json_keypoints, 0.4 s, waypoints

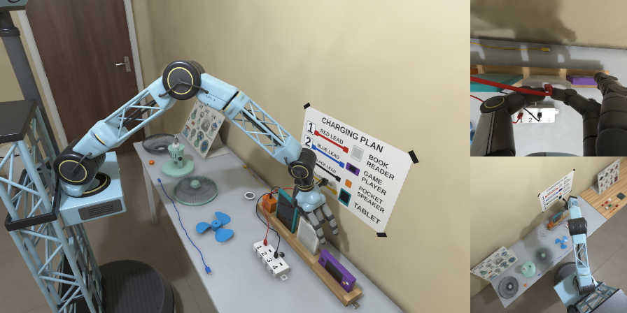R 811 -412 183, 27 -5 -96, 8 -99 7, 5, tips 0 -17 158, 30 93 177, 0 11 162, -30 93 177. Base. Camera 206 -1011 940, 36 78 -52, 91 -41 2
{"arm": {"points": [778.8, -405.6, 298.3, 810.2, -399.1, 182.0, 812.2, -424.1, 183.9], "thumb": [0.0, -17.1, 158.1], "index": [30.3, 92.8, 176.7], "middle": [0.0, 11.3, 162.2], "ring": [-30.3, 92.6, 176.9]}, "base": [0.0, 0.0, 0.000]}

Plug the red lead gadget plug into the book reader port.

{"arm": {"points": [776.9, -405.6, 291.0, 808.6, -401.6, 174.9, 810.2, -421.4, 176.4], "thumb": [0.0, -8.1, 152.2], "index": [30.3, 94.1, 176.0], "middle": [0.0, -2.7, 153.2], "ring": [-30.3, 94.0, 176.2]}}
